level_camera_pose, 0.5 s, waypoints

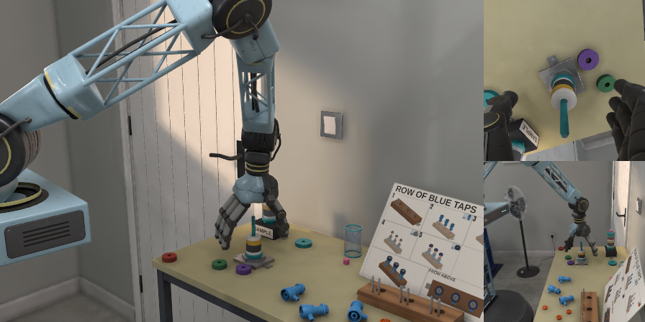R 18 575 1448, -7 99 11, -95 -4 -32, 147, tips 0 -87 176, 30 85 178, 0 83 178, -30 85 178. Camera 1387, -1 25 97, 100 2 0
R504644612493599511405496468147t500500500i500500500m500500500r500500500

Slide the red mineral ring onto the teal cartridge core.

R500631612493599508405496468114t500514500i500480500m500480500r500479500
